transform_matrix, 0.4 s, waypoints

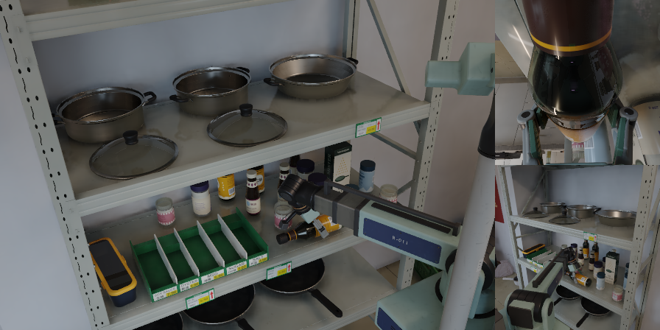R 567 122 25, 0 -47 -88, 100 -2 0, 65. Base. Camera -533 889 1075, 78 -36 -51, -44 -89 -5
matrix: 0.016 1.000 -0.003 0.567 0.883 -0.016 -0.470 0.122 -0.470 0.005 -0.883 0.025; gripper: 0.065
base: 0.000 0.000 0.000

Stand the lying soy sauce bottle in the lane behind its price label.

matrix: 0.015 1.000 -0.004 0.567 0.887 -0.016 -0.462 0.123 -0.462 0.004 -0.887 0.048; gripper: 0.055
